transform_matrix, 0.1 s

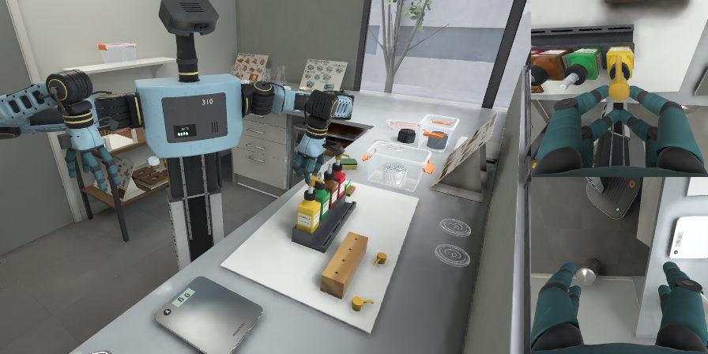R 279 -301 303, 0 0 -100, 83 56 0, 112, tips 19 -66 131, 19 66 131, -19 66 131, -19 -66 131. L 360 260 236, -14 -8 -99, 55 -84 -1, 20, tips 19 17 130, 19 -19 131, -19 -4 128, -19 5 128. Base. Camera 1114 -192 667, -82 35 -45, 39 92 0
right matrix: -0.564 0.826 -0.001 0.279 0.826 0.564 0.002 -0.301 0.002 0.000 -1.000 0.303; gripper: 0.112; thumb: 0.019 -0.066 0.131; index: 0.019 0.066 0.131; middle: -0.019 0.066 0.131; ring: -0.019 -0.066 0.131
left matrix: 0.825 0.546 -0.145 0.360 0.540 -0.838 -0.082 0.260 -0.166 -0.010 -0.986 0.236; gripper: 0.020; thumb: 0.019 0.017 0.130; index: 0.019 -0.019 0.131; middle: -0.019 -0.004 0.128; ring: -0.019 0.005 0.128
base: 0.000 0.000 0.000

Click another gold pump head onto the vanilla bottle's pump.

right matrix: -0.564 0.826 -0.002 0.280 0.826 0.564 0.001 -0.301 0.002 -0.001 -1.000 0.303
left matrix: 0.824 0.546 -0.151 0.360 0.539 -0.838 -0.086 0.260 -0.173 -0.010 -0.985 0.226; gripper: 0.005; thumb: 0.019 -0.010 0.116; index: 0.019 0.024 0.101; middle: -0.019 0.029 0.101; ring: -0.019 -0.029 0.101
